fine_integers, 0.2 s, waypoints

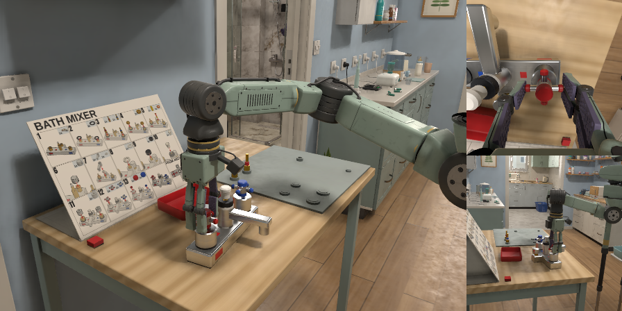R 729 145 102, 0 0 -100, 8 100 0, 56. Base. Camera 404 788 495, 35 -87 -34, -93 -38 0
72887,14462,10178,1299,31369,-38,5650,0,0,0

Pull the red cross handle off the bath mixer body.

73102,14435,12673,1572,31357,-43,4741,3,-2,-1
